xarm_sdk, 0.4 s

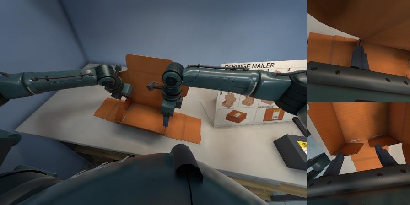R 409 18 96, -1 -1 -100, 100 -7 -1, 80. L 495 243 90, 45 -5 -89, -10 -100 0, 0. Base. Camera 105 16 508, 66 14 -74, 21 -98 0
right.set_servo_cartesian([409.4, 18.1, 96.2, -179.2, 0.5, 86.0])
right.set_gripper_position(617)
left.set_servo_cartesian([494.7, 242.9, 89.8, 179.9, -26.6, -5.5])
left.set_gripper_position(0)
base.move(0.0, 0.0, 0.0)

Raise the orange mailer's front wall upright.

right.set_servo_cartesian([439.0, 15.7, 80.2, -179.7, 0.4, 86.0])
right.set_gripper_position(614)
left.set_servo_cartesian([495.6, 243.5, 84.2, 179.8, -26.2, -5.5])
left.set_gripper_position(1)
